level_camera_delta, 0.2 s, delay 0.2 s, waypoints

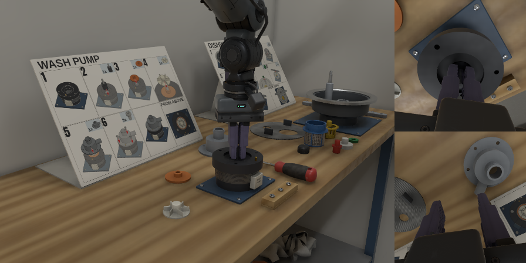R 114 223 1024, 0 100 0, -89 0 -46, 46. L 87 295 771, 0 100 0, 100 0 7, 9. Base. Camera 374, 0 31 95, 100 0 0

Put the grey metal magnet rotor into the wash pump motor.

L500500500500500500521 B500500500
